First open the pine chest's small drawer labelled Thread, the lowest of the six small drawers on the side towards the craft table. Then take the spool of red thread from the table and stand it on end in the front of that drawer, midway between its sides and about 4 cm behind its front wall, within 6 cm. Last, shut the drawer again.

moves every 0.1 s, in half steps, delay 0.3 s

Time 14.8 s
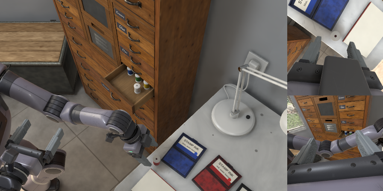C557 R423681341530513595595500470094e399740260 L496745342543589485467500406066e414724381

L508514498500500500482
L515530494
L521540492
L521540494
L517534495
L511526495
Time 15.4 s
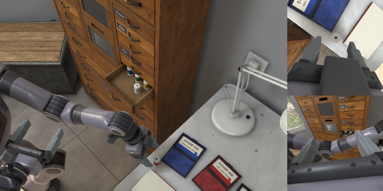C557 R423681341530513595595500470094e399740260 L497748342543589485467500406058e414724381

L505514496
L502504499
hold
L500500500500500500460
L500500500500500500460
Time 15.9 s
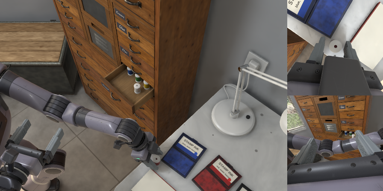C557 R423681341530513595595500470094e399740260 L501756340543589485467500406048e415722380

L500500500500500500460
hold
L500500500500500500473
hold
L500496500
L500482500
L499462504500498500500
L492442523500494500500
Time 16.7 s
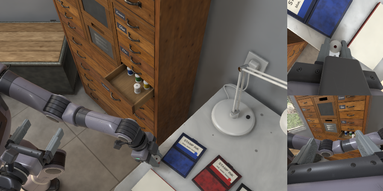C557 R423681341530513595595500470094e399740260 L501756340543589485467500406026e415722380

L484434546500488500500
L477442573500478500500
L472454591500472500500
L467466601499470498500
L466476606501468498500
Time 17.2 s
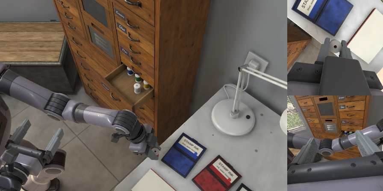C557 R423681341530513595595500470094e399740260 L500745345544589487471500404026e415722382

L464484606501468496500
L464490606501468496500
L465494608500468494500
L465498608500468494500
L462504607499468496500
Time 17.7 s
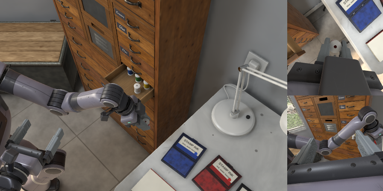C557 R423681341530513595595500470094e399740260 L492736371548588499498500400026e412731393

L460508607499468496500
L460512607498468501500
L459518603497470505500
L459528595498474509500
L461534582499478511500
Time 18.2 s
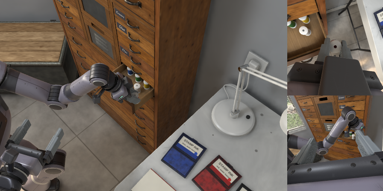C557 R423681341530513595595500470094e399740260 L482736400551585512527498404026e405740405

L471532556500486508500
L481528535500494506500
L492516515
hold
hold
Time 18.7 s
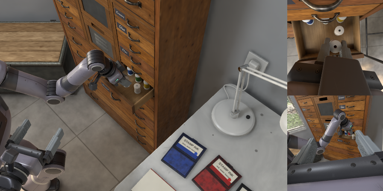C557 R423681341530513595595500470094e399740260 L472743422541589521547499412026e399744413

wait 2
L500514500
L502530501
L503544503
L502546501
L500542500
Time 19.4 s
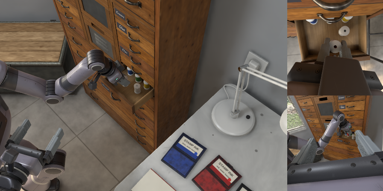C557 R423681341530513595595500470094e399740260 L471746424540589521547500412026e397746414

L500532500
L501524502
L500518500
L500510500
hold
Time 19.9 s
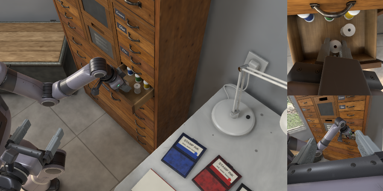C557 R423681341530513595595500470094e399740260 L472757425540589521547500412026e392749414

hold
L500500500500500500500
hold
hold
hold
L500500500500500500516
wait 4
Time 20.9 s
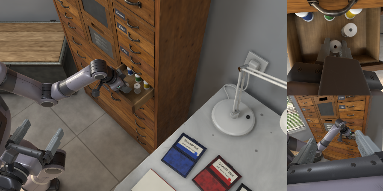C557 R423681341530513595595500470094e399740260 L472759425540589521547500412026e391750414

hold
L500496500
L498482499
L495464497
L491448492501498498500
L483442486506492492540
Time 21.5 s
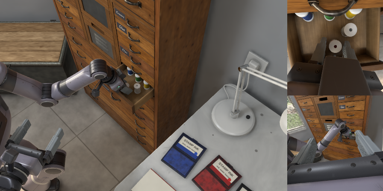C557 R423681341530513595595500470094e399740260 L472758425540589521547500412042e391750414

L472448475512486484540
L463464465517482479540
L459484460518480476540
L459502458518478476540
L459520458518478476525
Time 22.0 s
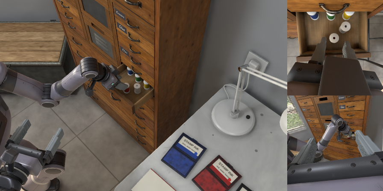C557 R423681341530513595595500470094e399740260 L467745421546584530553501415042e393749412

L462538463515482479500e425532465
L470564469509492489500e422528466
L481572478
L496558495502500499500
L504538505
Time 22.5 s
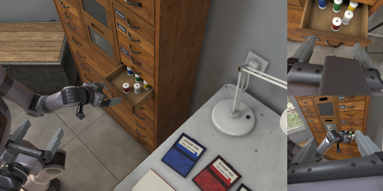C557 R423681341530513595595500470094e399740260 L457748412554569549567500426094e378757406

L504518505
hold
hold
L511498509
L521498521
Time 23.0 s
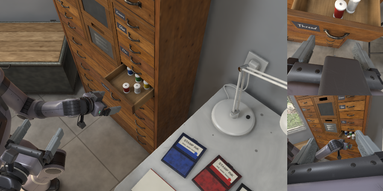C557 R423681341530513595595500470094e399740260 L455760410554567551568500427094e367760404

L532500530
L538500537
L552500550
L563500561
L566498564
